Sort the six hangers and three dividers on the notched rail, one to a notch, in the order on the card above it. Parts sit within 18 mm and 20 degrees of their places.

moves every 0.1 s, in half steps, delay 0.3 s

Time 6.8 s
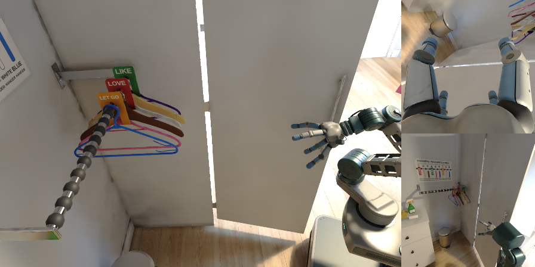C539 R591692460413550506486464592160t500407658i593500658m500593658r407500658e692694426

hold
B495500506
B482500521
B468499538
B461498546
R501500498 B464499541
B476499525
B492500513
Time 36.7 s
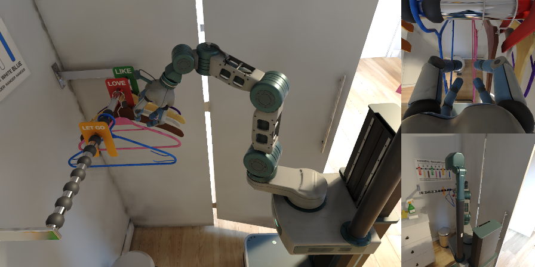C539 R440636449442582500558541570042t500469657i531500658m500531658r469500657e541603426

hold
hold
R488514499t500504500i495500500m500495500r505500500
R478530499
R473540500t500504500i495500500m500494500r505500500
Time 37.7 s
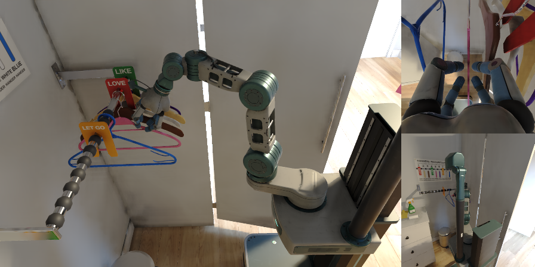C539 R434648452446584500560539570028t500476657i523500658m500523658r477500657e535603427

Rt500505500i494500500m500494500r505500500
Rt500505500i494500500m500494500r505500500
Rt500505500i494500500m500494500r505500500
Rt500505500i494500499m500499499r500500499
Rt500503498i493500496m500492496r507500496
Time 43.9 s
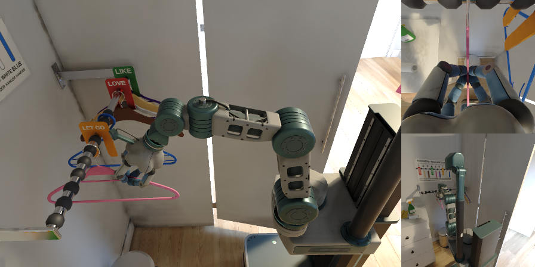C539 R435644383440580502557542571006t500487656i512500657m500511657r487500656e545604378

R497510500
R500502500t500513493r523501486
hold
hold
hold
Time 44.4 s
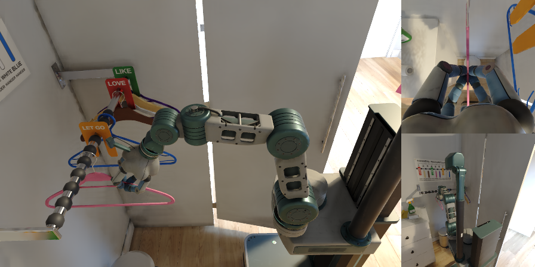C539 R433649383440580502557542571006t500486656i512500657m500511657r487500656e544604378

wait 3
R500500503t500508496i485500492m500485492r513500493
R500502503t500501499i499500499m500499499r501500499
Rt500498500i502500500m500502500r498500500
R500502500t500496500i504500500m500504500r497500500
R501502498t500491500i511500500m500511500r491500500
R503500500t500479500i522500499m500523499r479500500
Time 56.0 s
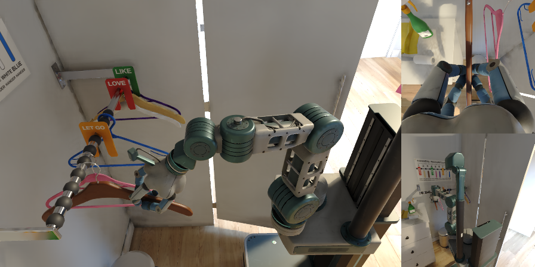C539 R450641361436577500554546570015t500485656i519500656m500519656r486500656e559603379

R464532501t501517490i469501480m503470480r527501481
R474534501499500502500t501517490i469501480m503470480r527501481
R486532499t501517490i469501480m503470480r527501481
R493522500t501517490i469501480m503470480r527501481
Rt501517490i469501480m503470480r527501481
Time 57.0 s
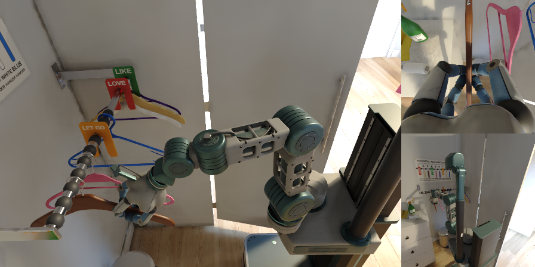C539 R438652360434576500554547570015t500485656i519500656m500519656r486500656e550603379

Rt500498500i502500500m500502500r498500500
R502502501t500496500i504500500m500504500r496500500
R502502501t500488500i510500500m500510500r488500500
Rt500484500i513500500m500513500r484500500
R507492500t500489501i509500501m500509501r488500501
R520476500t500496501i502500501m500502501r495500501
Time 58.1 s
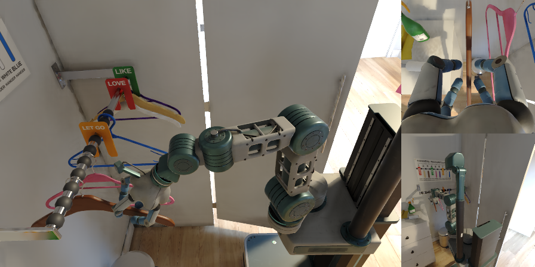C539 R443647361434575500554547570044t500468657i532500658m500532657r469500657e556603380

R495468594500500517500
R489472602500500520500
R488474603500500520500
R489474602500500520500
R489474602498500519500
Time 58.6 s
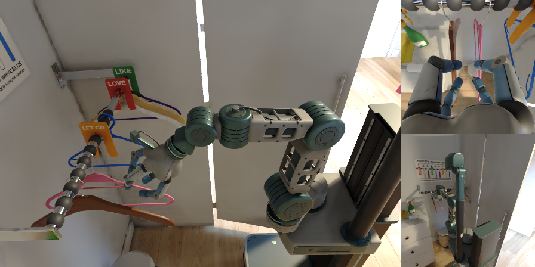C539 R447635378426567501548552570043t500469657i532500658m500531658r469500657e566605385

R488474603498500519500
R488474603501500518500
R489472602500498520500
R489472602500498520500
R489474604500500520500e473498530
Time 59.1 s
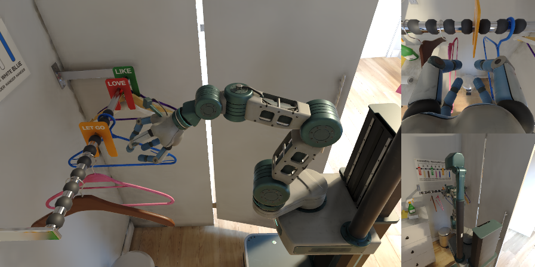C539 R443628405415553501538560570043t500469657i532500658m500531658r469500657e567608392

R488474603500500520500e468494533
R487474600500500520500
R488474603500500520500
R488474603500500520500
R489474602500500520500
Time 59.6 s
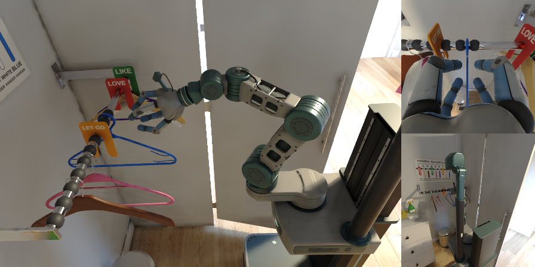C539 R440620432407537501527565571043t500469657i532500658m500531658r469500657e560608401

R489474599498500519500
R489476594498500519500
R490480580500500517500
R493486560500498513500
R495490536501500508500
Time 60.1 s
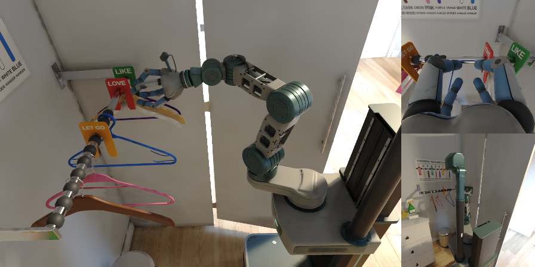C539 R437612459402520501515569570043t500469657i532500658m500531658r469500657e552604418

hold
hold
hold
hold
R481502498t500505500i495500500m500495500r505500500
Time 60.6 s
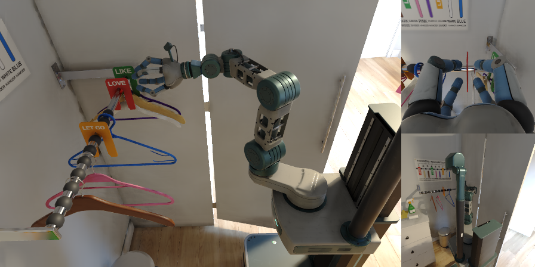C539 R436609470401512501510570571043t500469657i532500658m500531658r469500657e549603425

R462504497
R451508498t500505500i495500500m500495500r505500500
R453506500t500505500i495500500m500495500r505500500
R458504499t500505500i495500500m500495500r505500500
R464504498t500505500i495500500m500495500r505500500
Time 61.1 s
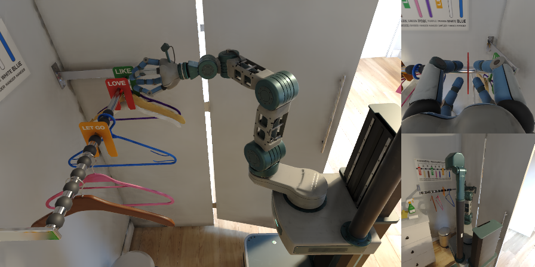C539 R431610470401513501510570571035t500473657i528500658m500527658r473500658e546603427

R480502500t500505500i495500500m500494500r505500500
Rt500505500i495500500m500495500r505500500
Rt500505500i495500500m500494500r505500500
Rt500505500i495500500m500494500r505500500
Rt500505500i495500500m500494500r505500500
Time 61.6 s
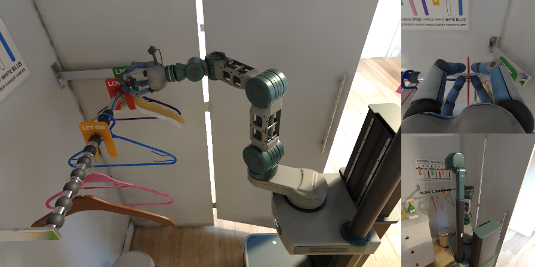C539 R422611470401513501510570571019t500481657i521500658m500520658r480500658e541603429

Rt500503500i495500500m500497500r505500500
Rt500506497i491500495m500490495r509500495
Rt500512493i482500489m500481488r518500489
Rt500516489i475500483m500474482r524500483
R500500500i477500485m500475484r523500485
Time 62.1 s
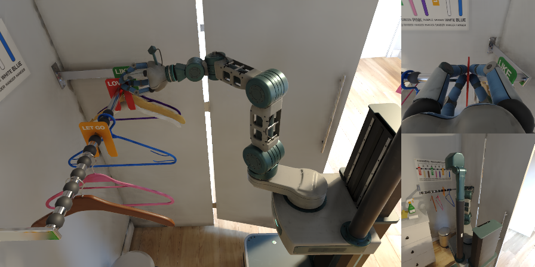C539 R422611470401512501510570571010t500486658i516500659m500515659r485500659e541603429

Rt500514492
Rt500514492
R500496500
R500478500
R502454501
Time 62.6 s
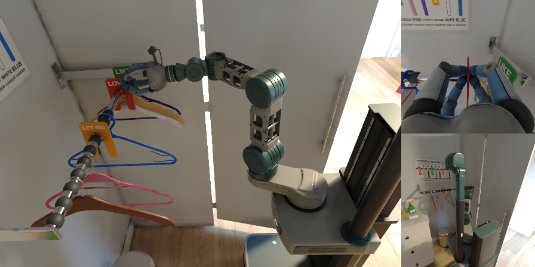C539 R422611470401512501510570571006t500488656i513500656m500513657r487500656e541603429

R502424501
R501404498
R500394497
R500396490
R500420457
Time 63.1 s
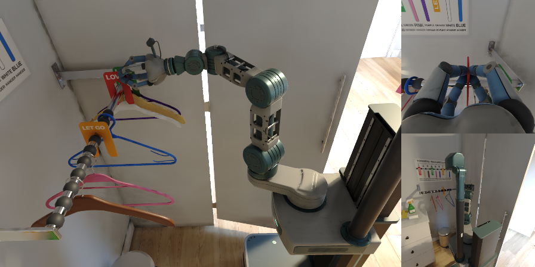C539 R422599470401513501510570571006t500488656i513500656m500513657r487500656e541603431

R501448418
R500468393500498503500
R500480390
R500488393
R500488390
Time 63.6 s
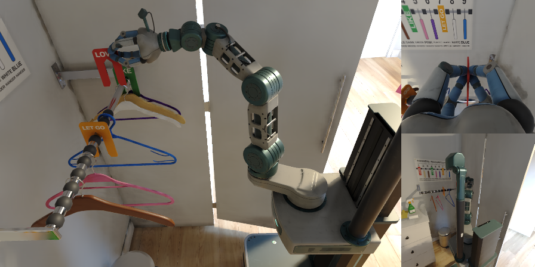C539 R422579458401513501510570571006t500488656i513500656m500513657r487500656e540603428

R501486388e517500428
R501486391
R500488390
R500490390
R500492390
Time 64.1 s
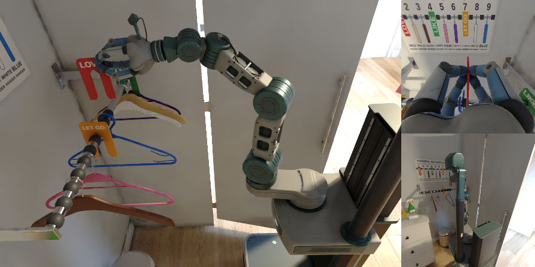C539 R422575429401512500509570571006t500488656i513500656m500513657r487500656e545603410

R501496391
R501502391
R500508390
R500512390
R500514390
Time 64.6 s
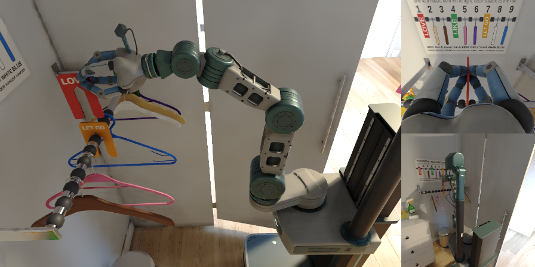C539 R422574400401512500509570571006t500488656i513500656m500513657r487500656e548603395

R501514391
R500516390
R499514392
R499514392
R501514396
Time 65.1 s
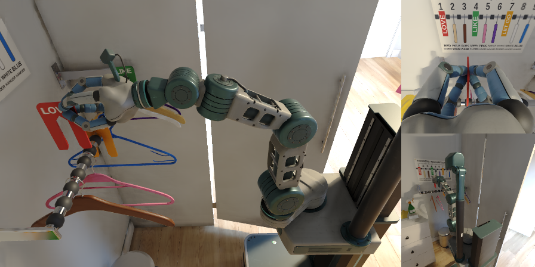C539 R421577371401512500509570571006t500488656i513500656m500513657r487500656e548603381

R500514403
R499510424
R500508447
R500504473
R500500493
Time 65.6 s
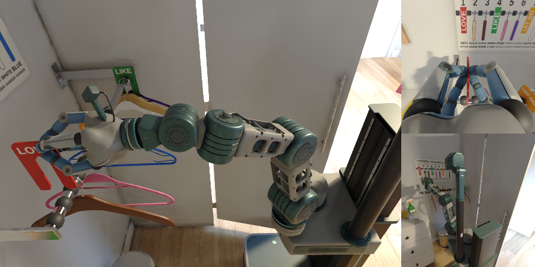C539 R421581344401512500509570571006t500488656i513500656m500513657r487500656e542606366

hold
hold
Rm500475483r521500486
hold
R500508500500502500500
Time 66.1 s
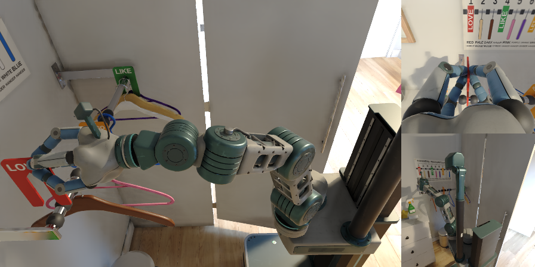C539 R421581339401512501509570571006t500488656i513500656m500513657r487500656e541606363

R500524500503504500500
R500538500e520498497
R500546500503502500500
R502554501
R500562500t500513493r521500487
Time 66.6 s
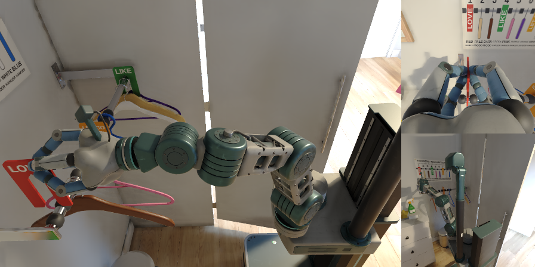C539 R421585339401512502510569572005t500488656i513500656m500512657r487500656e543606363

R499570502
R500572500
R500566500
R500550500
R502532501
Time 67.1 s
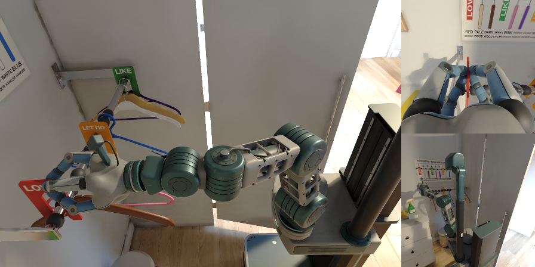C539 R421601339401512503511569572005t500488656i513500656m500512657r487500656e548605365

R502514501
hold
hold
R499500502t500507497i488500494m500487493r511500494
R499502502t500501500i500500499m500501500r500500501
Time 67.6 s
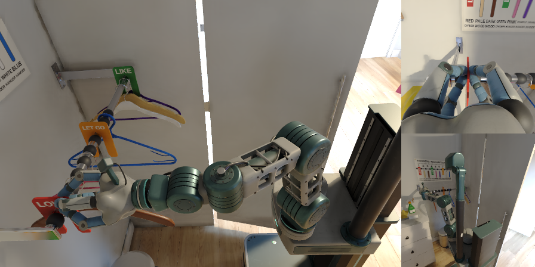C539 R421610339401512503511569572005t500488656i513500656m500512657r487500656e549605365

Rt500498500i502500500m500502500r498500500
R500502500t500496500i504500500m500504500r496500500
R500502500t500489500i510500500m500511500r489500500
Rt500481500i518500500m500519499r481500500
R502502501t500486500i514500500m500514499r486500500
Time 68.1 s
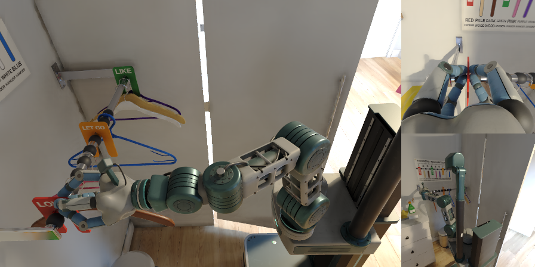C539 R421611339401512503511569572011t500485657i516500657m500516657r484500657e549605365

R504502501t500493500i507500500m500507500r493500500
R522498501t500499501
R544494501
R568488503
R575488513
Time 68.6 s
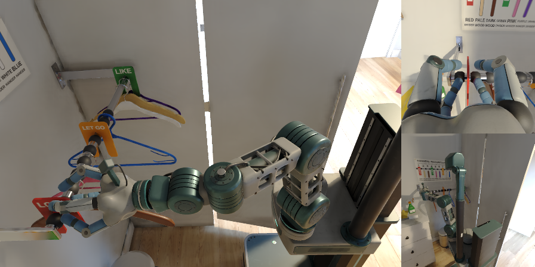C539 R423611339401512503511569572044t500468657i532500657m500532657r469500657e551604366

R558498543500500493500
R532510574499500484500
R513518597499500482500
R507522605499500482500
R505524606499500482500
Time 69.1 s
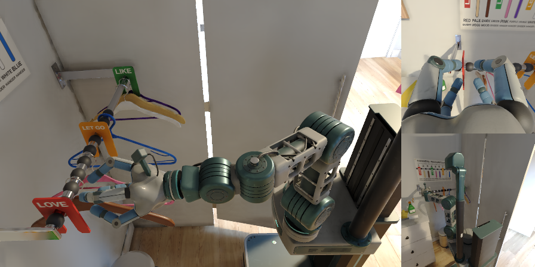C539 R438610347401517502513568572044t500468658i532500657m500532657r469500657e566603374

R504524608499500482500
R505522606499500482500e514510518
R505522606499500482500
R505522604499500482500
R503524607499500482500
